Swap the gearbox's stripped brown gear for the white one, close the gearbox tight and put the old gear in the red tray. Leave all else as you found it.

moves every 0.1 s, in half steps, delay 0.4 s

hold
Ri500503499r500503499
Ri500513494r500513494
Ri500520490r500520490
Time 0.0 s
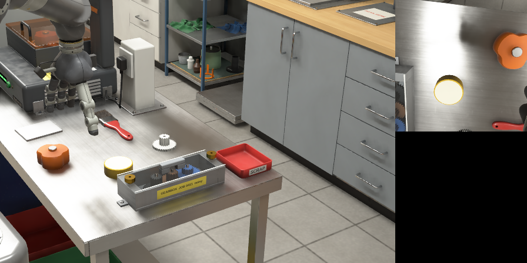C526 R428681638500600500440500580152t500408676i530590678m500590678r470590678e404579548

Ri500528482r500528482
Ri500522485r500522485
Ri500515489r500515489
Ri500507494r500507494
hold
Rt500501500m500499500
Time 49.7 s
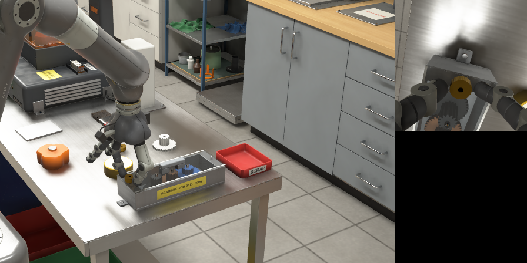C526 R465709611500600500428500569031t500472676i530619662m500526678r470618663e420582544

R500500500500596500500
R500500500500564500500i500503497
R500500500500524500500
hold
hold
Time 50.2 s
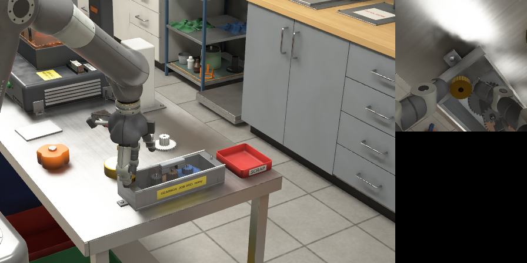C526 R465708611500600500515500599031t500472676i530622660m500526678r470625657e417582546

Rt500506500m500495500
Rt500510500
Rt500505500m500495500
R500500500500498500500t500499500m500499500
R500500500500494500500t500502499i500499501m500494498r500499501
R500500500500484500500t500506497i500493506m500490496r500496503
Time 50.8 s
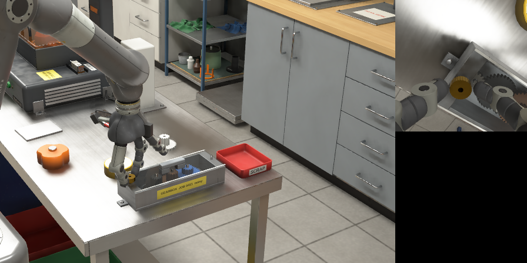C526 R465708611500600500542500591027t500474676i530625657m500524678r470625657e416582547

R500500500500452500500t500510497m500486495r500492507
R500500500500418500500i500492506r500492506
R500500500500402500500i500492506r500492506
R500500500500400500500i500492506m500488496r500492506
R502498500500402500500i500492505r500492505
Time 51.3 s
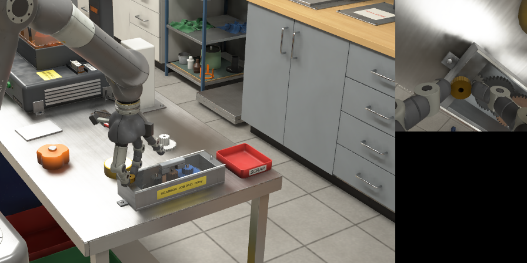C526 R465709611500600500532500595023t500476676i530621660m500522678r470622659e416582547

R500498500500402500500i500492505r500492505
R500500500500400500500i500492505r500492505
R500500500500400500500i500492505r500492505
R500500502500400500500i500492505r500492505
R500500502500402500500
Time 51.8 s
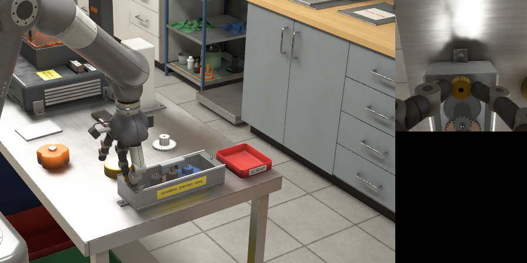C526 R465708611500600500444500583022t500476676i530609669m500521678r470609669e419582545

R500500500500402500500
R500500500500400500500
R500500502500402500500r500500499
R500500502500434500500
hold
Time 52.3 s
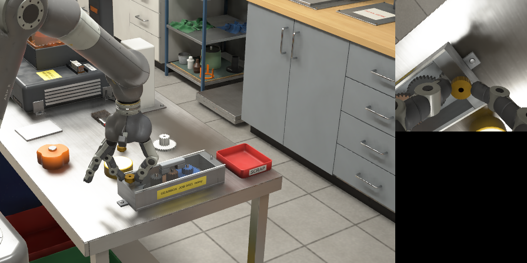C526 R465708611500600500400500502022t500476676i530599675m500521678r470599675e422582543

Rr500497501
R498500500500500500500
hold
Rt500507498m500489497
Rt500503499m500496499r500501500
